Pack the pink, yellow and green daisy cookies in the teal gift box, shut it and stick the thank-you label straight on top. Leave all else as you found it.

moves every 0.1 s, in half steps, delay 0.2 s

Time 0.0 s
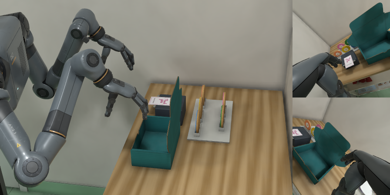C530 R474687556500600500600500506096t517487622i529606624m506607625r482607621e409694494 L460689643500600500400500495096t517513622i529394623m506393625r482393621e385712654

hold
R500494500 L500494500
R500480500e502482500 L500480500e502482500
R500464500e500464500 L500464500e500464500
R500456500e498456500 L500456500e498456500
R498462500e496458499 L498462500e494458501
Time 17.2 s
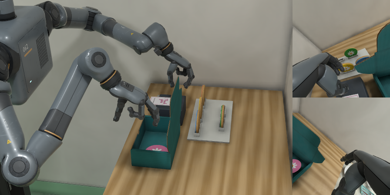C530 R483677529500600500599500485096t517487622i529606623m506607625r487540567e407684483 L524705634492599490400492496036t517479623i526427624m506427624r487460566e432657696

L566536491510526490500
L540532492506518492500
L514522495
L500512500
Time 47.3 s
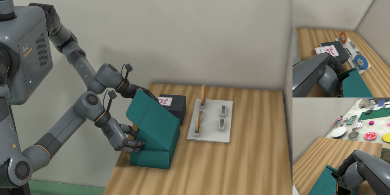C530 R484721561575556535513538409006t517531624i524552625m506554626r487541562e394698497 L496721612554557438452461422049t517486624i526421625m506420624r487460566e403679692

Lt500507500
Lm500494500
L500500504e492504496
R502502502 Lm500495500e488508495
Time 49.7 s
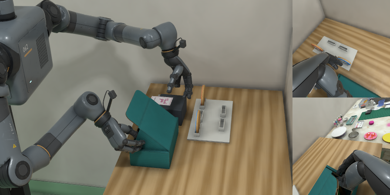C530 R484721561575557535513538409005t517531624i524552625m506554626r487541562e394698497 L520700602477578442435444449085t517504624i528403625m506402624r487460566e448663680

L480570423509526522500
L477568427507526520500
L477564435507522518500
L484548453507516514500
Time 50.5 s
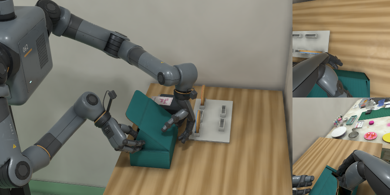C530 R484721561575556535513538409005t517531624i524552625m506554626r487541562e394698497 L513724574440572466437431464085t517504624i528403625m506402624r487460566e462668648

hold
Rt501505499i500499500m500497498e492502502 L494506506502496498500
Rt500502500m500499500 L486512511502494496500
R498500500500498500500t500499500i500501500m500501500e490502502 L488510509
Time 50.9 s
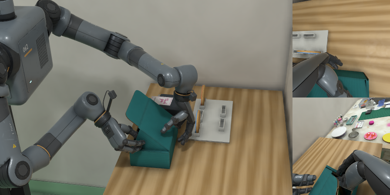C530 R484721561575556535513538409005t517532624i524552625m506554626r487541562e393698498 L513724574440572466437431464085t517504624i528403625m506402624r487460566e462668649

Rt500499500i500501500m500501500 L496502504500498498500
R500500502502496500500t500498500i500502500m500502500
R498500502t500497500i500503500m500503500
Rt500495500i501508500m500507500r500500501 L500500500
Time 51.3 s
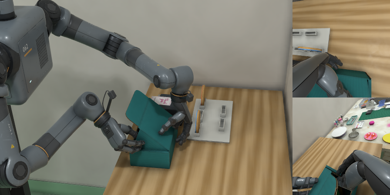C530 R484721561574557535514538409008t517530624i524554625m506556626r487541562e392698498 L511726575442574465437433462085t517504624i528403625m506402624r487460566e460669651

R498498502500498500500t500494499i501513499m500513499r500499503
R492496500498494502500t500498499i501510499m500510498r500499503
R486496501494490504500t500501499i501505500m500504499r500499503
R474494501490484508500t500503500m500499500
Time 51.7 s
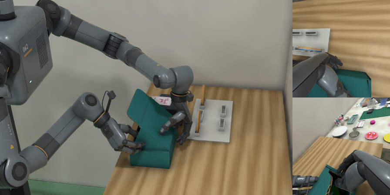C530 R483721562573557537516539409023t517525624i525563624m506566625r487541564e391698497 L511726575442574465437432462085t517505624i528403625m506402624r487460566e460669651

R462490502487476513500 Lt500499499
R456486504485472515500r500500501
R456482508485472515500e505486474
R459478514483470517500e513486479
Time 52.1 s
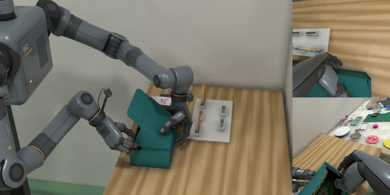C530 R477720562565563541525534409023t517527624i525566625m506567625r487540566e390696493 L511726575442574465437432462085t517505624i528403625m506402624r487460566e460669651

R463476516483470517500e517488487 Lt499498501
R467470520483470515500
R469468521483470515500
R471466523485470517500
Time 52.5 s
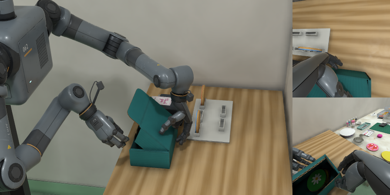C530 R467715565545577545543526414022t517528624i525566625m506567625r487540567e393693489 L511726575442574465437432462085t517505623i528403625m506402624r487460566e460669651

R475464525485470517500
R479462527485470515500
R485462529485472515500e555496528
R491470524487478513500
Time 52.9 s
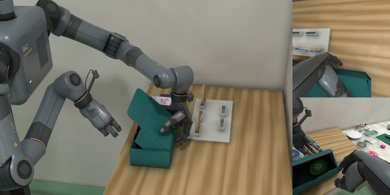C530 R460708570525587543559521422022t517528624i525566625m506567625r487540567e401693492 L511726575442574465437432462085t517504624i528403625m506402624r487460566e460669651

R497478522492484508500e560476505
R501482520496486506500e607418465
R500484510494488506500e608402461
R502486506490490508500e568438489
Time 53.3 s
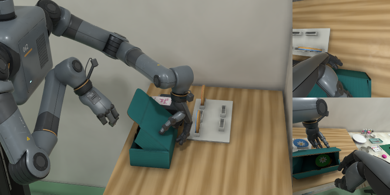C530 R458702575513591539569520430022t517528624i525566625m506567625r487540567e410691495 L511726575442574465437432462085t517504624i528403625m506402624r487460566e460669651

R505478520488484511500e557456513
R510466534487474513500e569442525
R518462537485470515500e571436531 L496500502500500500500
R524464537485470517500e562440535 L496502502500500502500
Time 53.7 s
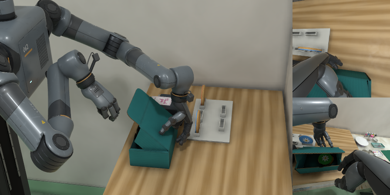C530 R458699578504594534574520436022t517528624i525566625m506567625r487540567e429675492 L511726575442574465437432462084t517504624i528403625m506402624r487460566e460669651

R526466537485470517500e558432535 L496500502
R524466537483470515500e556420534 L494500500498500502500
R524468535483470515500e548420534 L492500502
R524470533487472515500e538426532
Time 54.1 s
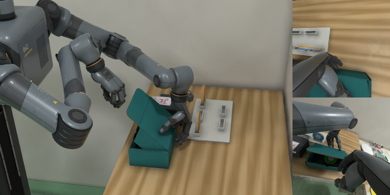C530 R462690586485597519585523453022t517528624i525566625m506567625r487540567e446656501 L511726576441573465438432462084t517503624i528403625m506402624r487460566e460669651

R517478525490480510500e525444525 L496498500
R511486516494488506500e515462517
R504492506496494504500e506482506 Lt499500500
Re502494502
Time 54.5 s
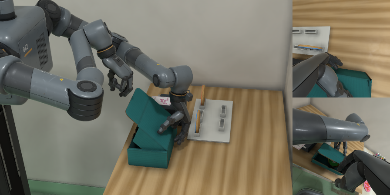C530 R466685592474596506590526466022t517528624i525566625m506567625r487540567e451645506 L510726576441572464438431463084t517503624i528403625m506402624r487460566e460670652

hold
hold
L500500500t500501500
Rt512505500i501510501m500503501r500500501
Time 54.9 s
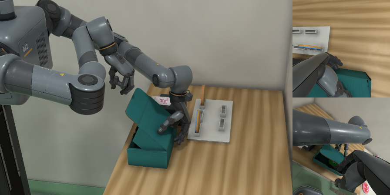C530 R466684593472596504591528468022t517528624i525566625m506567625r487540567e452643507 L510726576441572464438431463084t516503624i528403625m506402624r487460566e460670652

R500500500t537521493i503534498m500520505r500498513
Rt549540479i506556488m500553499r499522544
Rt538554463i507561474m500568486r495571548
Rt505557457i504539478m500559476r491600516
Rt490538470r492583485
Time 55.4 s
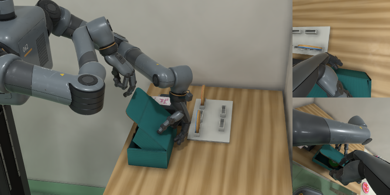C530 R466684593472596504591528468036t562554612i530611620m506603629r487547599e452643507 L510726576441572464438431463085t517504624i528403625m506402624r487460566e460670652

Rt490517487i501505495m500511491
Rt496502500i499494506m500497503r499510491
Rt497487509i496464523m500465517r502484512
Rt489473513i493432526m500417506r507432519
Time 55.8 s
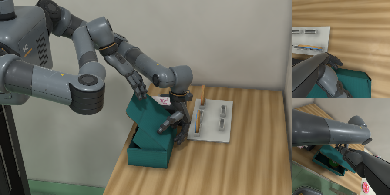C530 R466684593472596504591528468026t562600576i533638601m506647607r478643599e452643507 L510726576441572464438431463085t517504624i528403625m506402624r487460566e460670652

Rt477461509i492423514m500408471r508404487
Rt467458497i495443500m500437454r506422453
Rt475470493i497470495r502464455 Lt500500499
Rt486484494i499491498
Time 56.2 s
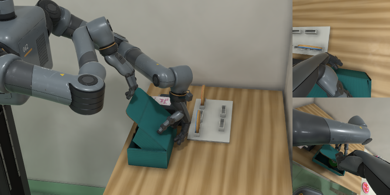C530 R466684593472596504591528468000t545570588i525565628m506554602r486557606e452643507 L510726576441572464438431463085t517504624i528403625m506402624r487460566e460670652

Rt489493494i500502501m500499494r500499493
R500502500t490496496i500505501m500500496r500500495 Lt500499500
R504512500t490497495i501507502m500500497e502486498
R508524500t490496496i501509503e504472496
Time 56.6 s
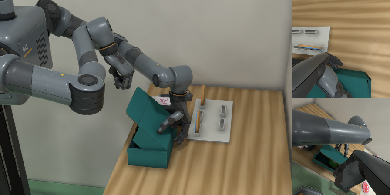C530 R466684593472596504591528468000t535548586i523540621m506544578r487540570e452643507 L510726576441572464438431463085t517505623i528403625m506402624r487460566e460670652

R516538499502502498500t491497495i501510505e504464494 Lt500499501
R520550499t491496496e502480498
R514552499500502496500t491496494i501511506e500502502
R506546500498502492500t491495496e500510504
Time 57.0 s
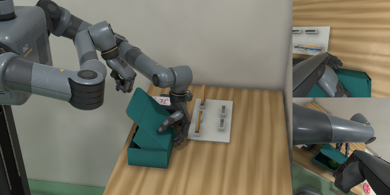C530 R468689593473596505590527467000t535547586i522533617m506544575r487540567e453638507 L510726576441572464438431463085t517504623i528403625m506402624r487460566e460670652

R498540500500500490500t491496495i501511505e498516504 Lt500499500
R494536500499500488500t491495496e498516504
R490538502497500484500t493498497i501508503e500516510
R488538503497500484500t498500498e501516514
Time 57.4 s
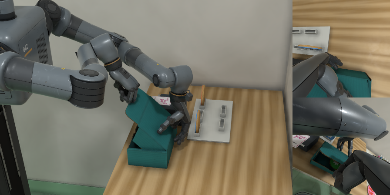C530 R470700593479598504592522466000t529542583i523541621m506544575r487540567e453640508 L510726576441572464438431463084t517504624i528403625m506402624r487460566e460670652

R490540500497500484500t499501498i501506503e501514514 L500502500500500502500t500501500
R492540500497500484500t499501499 Lm500502501
R498526498498502490500t499501499i501507503
Rt499501499i501507503
